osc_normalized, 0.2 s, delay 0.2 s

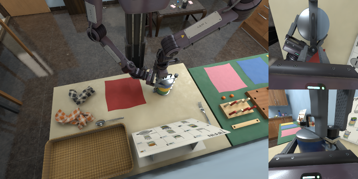R 329 104 120, 51 86 0, 86 -51 0, 95. L 334 45 173, 0 0 -100, 100 -7 0, 32. Base. Camera 762 -223 844, -49 13 -86, 24 97 1

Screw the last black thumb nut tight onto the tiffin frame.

[0.000, 0.000, 0.000, 0.000, 0.000, 0.000, -0.65, 0.001, 0.005, -0.001, -0.003, -0.001, 0.613, 0.41, 0.000, 0.000, 0.000]
